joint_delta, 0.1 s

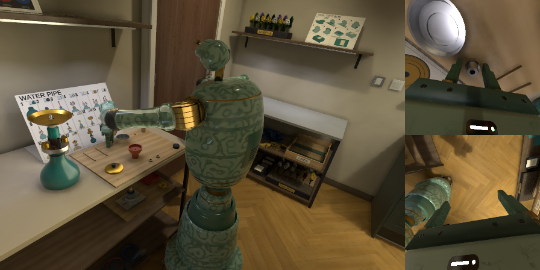R joints 92 14 87 122 52 122 2, 192 -568 175, 0 0 -100, 0 -100 0, 110. L joints 82 22 -85 57 105 -95 -80, 614 187 25, 0 0 -100, -57 82 0, 46. Torso joints 276. Base. Camera -384 918 716, 44 -78 -44, -83 -54 13

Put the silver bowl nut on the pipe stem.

L499499500498500500498460 B500500500
